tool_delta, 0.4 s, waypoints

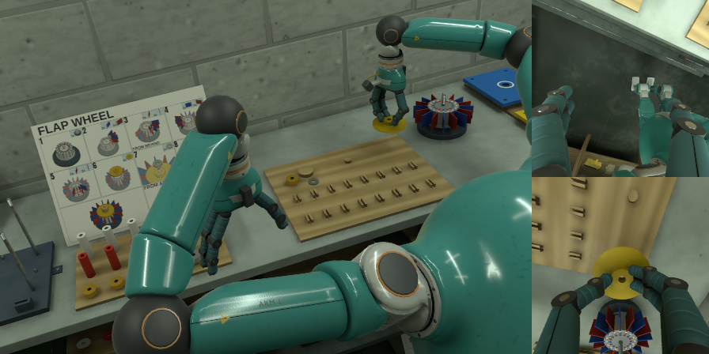R 241 669 1174, 0 100 1, -53 -1 85, 22, tips 0 -19 145, 12 19 146, -12 20 146. L -108 569 634, 0 100 0, 82 0 58, 126, tips 0 75 145, 12 -74 147, -12 -74 147. Base. Camera 777, -7 57 82, 99 13 0

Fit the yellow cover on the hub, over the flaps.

R474498468500500587485t500515495i500488496m500489496 L500500500 B500500500
